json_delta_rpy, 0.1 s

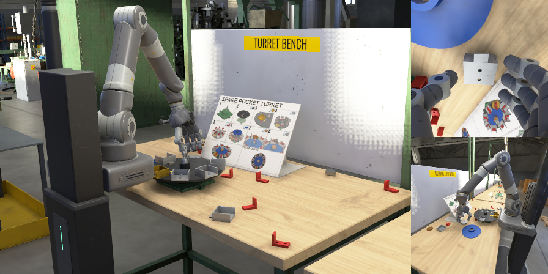R 502 164 923, 11 -22 -97, 89 45 0, 67, tips 0 -46 176, 30 44 178, 0 44 178, -30 44 178. Base. Camera -743 -1428 1450, 63 74 -23, 76 -65 -3

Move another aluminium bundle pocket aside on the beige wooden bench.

{"arm": {"position": {"x": -0.2, "y": 0.2, "z": -8.8}, "grip": 0.45}}
